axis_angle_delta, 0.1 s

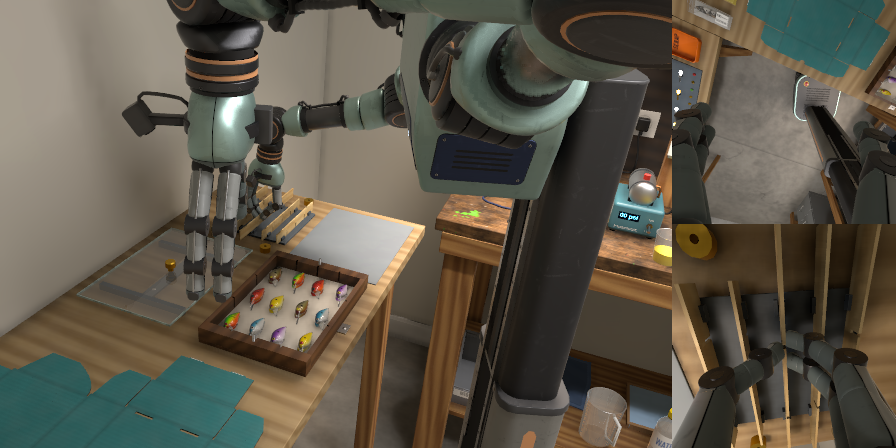R 397 -559 38, 11 -4 -99, 93 -34 12, 0, tips 0 -7 145, 12 7 146, -12 7 146. L 315 326 461, 0 0 -100, 0 -100 0, 126, tips 0 75 145, 12 -74 147, -12 -74 147. Base. Camera 212 856 763, 0 -89 -46, -100 -3 7

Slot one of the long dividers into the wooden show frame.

right position: -0.2 0.4 3.1; rotation: 0.04 0.18 0.98 3.1; gripper: 0.0; thumb: 0.0 2.4 -1.4; index: 0.0 -1.8 -0.9; middle: 0.0 -1.9 -1.0
left position: 0.0 0.0 0.0
base: 0.0 0.0 0.0
